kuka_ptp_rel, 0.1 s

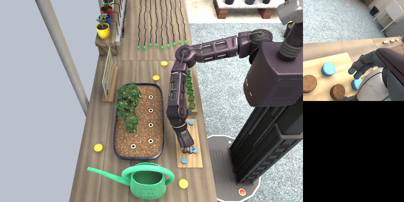R joints 75 9 -109 86 109 -42 -57, 368 131 61, 0 0 -100, -49 87 0, 40, tips 13 13 105, 20 65 105, 5 65 105, -9 34 55, -18 34 49. Torso joints 720. Base. Camera 537 601 1060, -1 -60 -80, -100 2 -1

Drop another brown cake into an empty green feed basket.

PTP_REL {A1 -1.25, A2 -0.25, A3 0.04, A4 -1.33, A5 -0.22, A6 0.04, A7 -1.11}
GRIP(39.5)
